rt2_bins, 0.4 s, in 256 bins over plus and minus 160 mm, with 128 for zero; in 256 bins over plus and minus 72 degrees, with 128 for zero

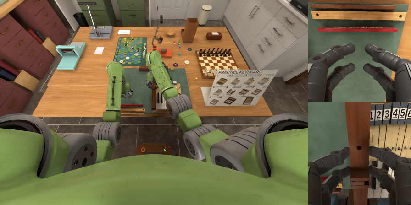R 579 2 911, 0 0 -100, -1 -100 0, 23, tips 18 -20 146, 18 20 146, -18 20 146, -18 -20 146. L 480 198 928, 1 1 -100, 1 100 1, 14, tips 19 15 147, 18 -15 147, -18 -15 146, -18 15 146. Base. Head 0 63. Camera 97 1 1571, 45 0 -89, 0 -100 0

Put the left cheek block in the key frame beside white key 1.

0 128 128 126 128 127 128 238 128 128 128 128 128 128 128 128 128 128 128 128 128 128 128 128 128 128 227 128 128 128 128 128 128 128 128 128 128 128 128 128 128 128 128 128
